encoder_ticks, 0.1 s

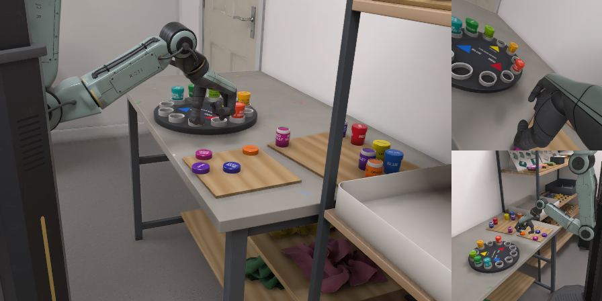R joints 34 -16 134 10 -82 -13, 406 -158 875, 1 1 -100, 94 -33 0, 31, tips 22 21 131, 21 91 132, 8 53 90, -13 48 79. Torso joints 664. Base. Camera -564 -766 1273, 80 46 -39, 51 -86 3
2437,1869,3571,2157,1113,1898,31,22,21,131,21,91,132,8,53,90,-13,48,79,664,0,0,2048

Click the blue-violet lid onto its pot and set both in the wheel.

2550,1858,3562,2202,1118,1818,32,22,20,131,21,90,132,8,53,89,-13,49,79,664,0,0,2048
